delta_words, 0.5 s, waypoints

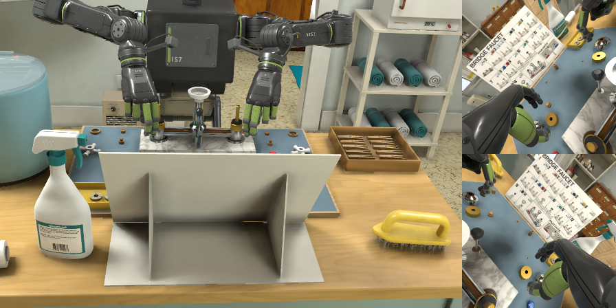R -163 619 1180, 0 100 1, 36 0 -93, 50, tips 15 14 125, 23 79 125, 7 80 125, -10 41 65, -21 40 59. L 97 620 1203, 0 100 0, 25 0 97, 50, tips 15 -14 124, 24 -80 125, 6 -79 125, -10 -41 65, -21 -40 58. Base. Camera 744, 3 50 86, 100 -7 0

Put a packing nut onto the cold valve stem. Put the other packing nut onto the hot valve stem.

R left 5 down 62 near 22 cw 2 close 1t500500500m500500500r500499500l500499501 L right 9 down 62 near 22 tipnear 1t500500500m500500500r500500500l500501501 B500500500
